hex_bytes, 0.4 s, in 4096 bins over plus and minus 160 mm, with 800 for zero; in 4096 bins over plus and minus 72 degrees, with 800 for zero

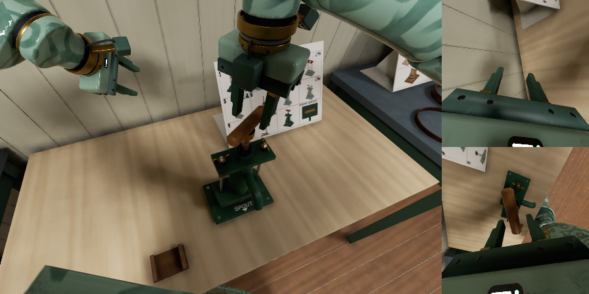R 52 234 254, -1 100 -1, 80 0 -60, 46. L -222 285 434, 24 76 60, -10 63 -77, 50. Base. Head 9 52. Camera 584, 0 79 61, 100 0 0

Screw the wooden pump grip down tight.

8407D188F7F780182095C8008008008008008008BE800800800800800
